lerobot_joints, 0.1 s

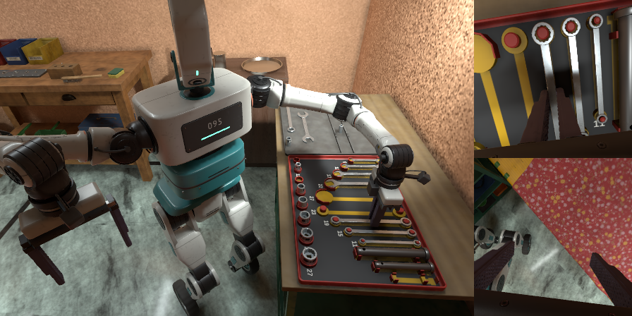R joints 19 112 5 116 -59 102 -153, 299 -412 258, 0 0 -100, 0 -100 0, 128. L joints 73 48 -72 83 -102 94 81, 527 316 30, 0 0 -100, 75 -66 0, 13. Torso joints 342. Base. Camera 773 -359 787, -64 44 -63, 60 80 -5
{"right_j1.pos": 18.9, "right_j2.pos": 112.1, "right_j3.pos": 5.4, "right_j4.pos": 116.3, "right_j5.pos": -59.5, "right_j6.pos": 101.8, "right_j7.pos": -153.1, "right_grip.pos": 100, "left_j1.pos": 73.4, "left_j2.pos": 48.0, "left_j3.pos": -71.5, "left_j4.pos": 82.7, "left_j5.pos": -101.9, "left_j6.pos": 94.4, "left_j7.pos": 80.9, "left_grip.pos": 10, "t1.pos": 342.4, "forward.pos": 0.0, "left.pos": 0.0, "turn_left.pos": 0.0}

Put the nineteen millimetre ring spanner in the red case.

{"right_j1.pos": 18.9, "right_j2.pos": 112.1, "right_j3.pos": 5.4, "right_j4.pos": 116.3, "right_j5.pos": -59.5, "right_j6.pos": 101.9, "right_j7.pos": -153.1, "right_grip.pos": 100, "left_j1.pos": 73.3, "left_j2.pos": 48.1, "left_j3.pos": -71.5, "left_j4.pos": 82.7, "left_j5.pos": -101.9, "left_j6.pos": 94.3, "left_j7.pos": 80.9, "left_grip.pos": 22, "t1.pos": 342.3, "forward.pos": 0.0, "left.pos": 0.0, "turn_left.pos": 0.0}
